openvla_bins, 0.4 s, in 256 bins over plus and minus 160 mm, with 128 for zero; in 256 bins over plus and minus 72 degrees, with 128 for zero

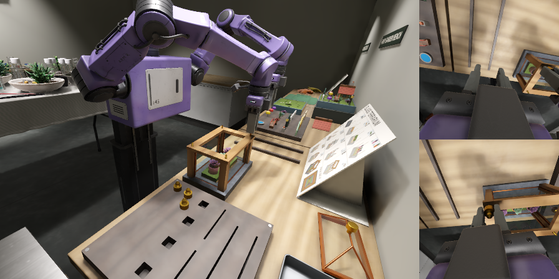R 154 -41 684, -7 90 43, -46 36 -82, 24. L 258 -157 809, -7 90 43, -53 33 -78, 38. Base. Camera 392, 7 -90 -43

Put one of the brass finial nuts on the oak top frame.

128 135 131 128 128 128 0 128 128 128 128 128 128 104 128 128 128
